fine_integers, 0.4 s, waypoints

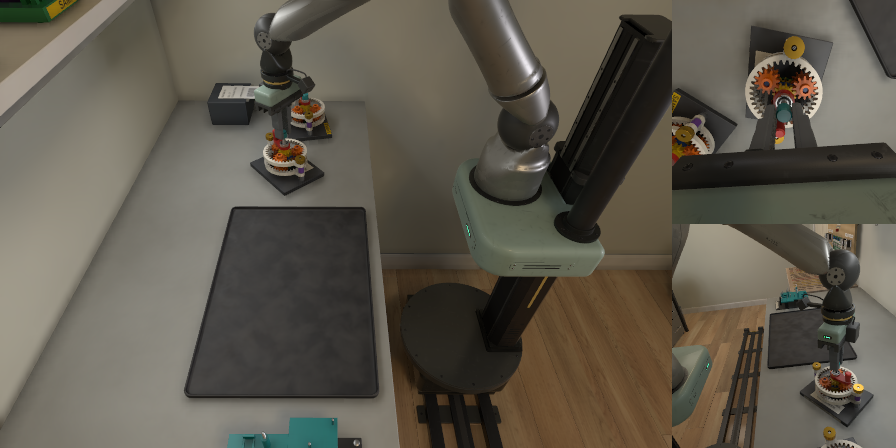R 565 -92 121, 0 0 -100, 57 82 0, 17. Base. Camera 441 762 662, 0 -71 -71, -100 0 1
56541,-9190,12104,9367,29985,15,1697,0,0,0

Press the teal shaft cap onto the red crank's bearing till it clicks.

56498,-9074,11749,9346,29974,-21,791,0,-7,0
